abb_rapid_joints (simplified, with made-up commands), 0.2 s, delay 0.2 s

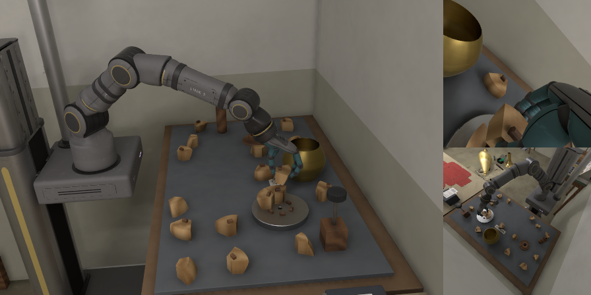R joints 35 43 14 68 0 37 -19, 605 -230 120, -6 0 -100, 99 -16 -6, 32, tips 13 16 104, 17 60 105, 3 60 105. Torso joints 460. Base. Camera 426 -1177 694, 2 89 -46, 100 -5 -5
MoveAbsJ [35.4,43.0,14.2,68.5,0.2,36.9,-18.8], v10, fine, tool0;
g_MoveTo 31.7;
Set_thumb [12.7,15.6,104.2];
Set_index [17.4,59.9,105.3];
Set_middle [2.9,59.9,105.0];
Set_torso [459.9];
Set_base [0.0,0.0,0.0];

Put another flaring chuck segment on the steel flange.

MoveAbsJ [30.1,54.2,4.6,52.7,-2.5,39.0,-4.2], v400, fine, tool0;
g_MoveTo 16.7;
Set_thumb [13.7,26.6,102.1];
Set_index [16.9,51.9,103.2];
Set_middle [3.1,56.8,104.1];
Set_base [0.0,0.1,0.0];
